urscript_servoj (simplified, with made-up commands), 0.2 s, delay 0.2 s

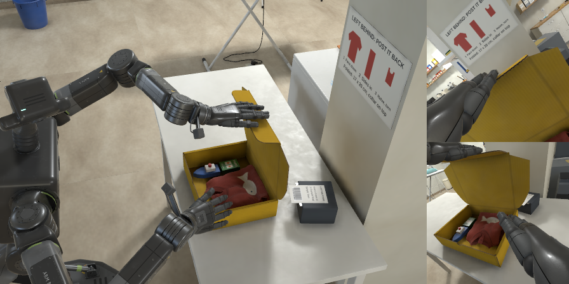R joints 104 78 -84 116 111 -46 41, 472 -207 167, -13 71 -70, 99 15 -3, 29, tips 55 104 74, 27 143 97, 4 153 101, -18 145 97, -40 123 85. L joints 123 9 -95 81 50 -76 81, 662 -34 261, 45 2 -89, -89 -4 -45, 26, tips 55 -104 74, 27 -144 97, 4 -148 109, -18 -145 98, -39 -122 85. Torso joints 173. Base. Camera 311 -1066 1187, 19 73 -66, 97 -25 0
right: servoj([1.8121, 1.3643, -1.4610, 2.0312, 1.9447, -0.7965, 0.7171])
right: rq_move(177)
right: set_thumb([0.055, 0.104, 0.074])
right: set_index([0.027, 0.143, 0.097])
right: set_middle([0.004, 0.153, 0.101])
right: set_ring([-0.018, 0.145, 0.097])
right: set_little([-0.040, 0.123, 0.085])
left: servoj([2.1478, 0.1598, -1.6597, 1.4073, 0.8739, -1.3277, 1.4064])
left: rq_move(185)
left: set_thumb([0.055, -0.104, 0.074])
left: set_index([0.027, -0.144, 0.097])
left: set_middle([0.004, -0.148, 0.109])
left: set_ring([-0.018, -0.145, 0.098])
left: set_little([-0.039, -0.122, 0.085])
set_torso([0.173])
set_base([0.000, 0.000, 0.0000])

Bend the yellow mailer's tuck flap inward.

right: servoj([1.7372, 1.3320, -1.4264, 1.7876, 2.3524, -0.7456, 0.4798])
right: set_thumb([0.056, 0.104, 0.075])
right: set_middle([0.005, 0.153, 0.102])
left: servoj([2.1352, 0.0859, -1.6435, 1.2910, 0.9076, -1.3167, 1.3567])
left: rq_move(179)
left: set_thumb([0.056, -0.104, 0.074])
left: set_middle([0.004, -0.153, 0.102])
set_torso([0.174])
set_base([0.000, 0.000, -0.0001])
